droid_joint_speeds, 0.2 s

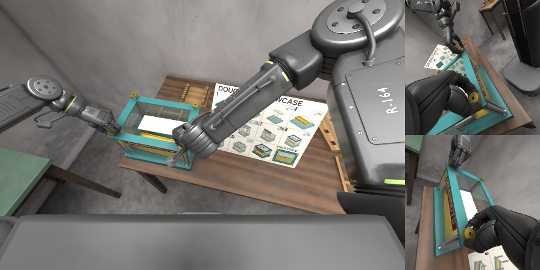R joints 106 8 -121 128 42 -61 107, 362 70 206, -1 0 -100, 84 54 -1, 16, tips 11 24 105, 22 52 106, 5 52 105, -9 36 47, -18 35 43. L joints 64 78 -76 99 120 -71 -83, 417 334 205, 0 0 -100, 8 100 0, 17, tips 13 -25 104, 20 -55 105, 5 -55 105, -9 -36 47, -18 -35 43. Torso joints 793. Base. Head 0 58. Camera 123 2 668, 52 0 -85, 0 -100 0

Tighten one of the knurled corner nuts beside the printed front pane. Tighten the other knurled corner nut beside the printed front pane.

[-0.08, -0.07, 0.09, -0.02, 0.12, -0.33, 0.25, 0.99, 0.007, 0.001, -0.003, -0.003, -0.006, -0.005, 0.000, 0.000, 0.000, 0.000, 0.000, 0.000, 0.000, 0.000, 0.000, 0.03, -0.12, 0.03, -0.09, -0.05, -0.28, -0.25, 0.98, 0.000, 0.000, 0.000, 0.000, 0.000, 0.000, 0.000, 0.000, 0.000, 0.000, 0.000, 0.000, 0.000, 0.000, 0.000, 0.000, 0.000, 0.000, 0.00, 0.00, 0.00]
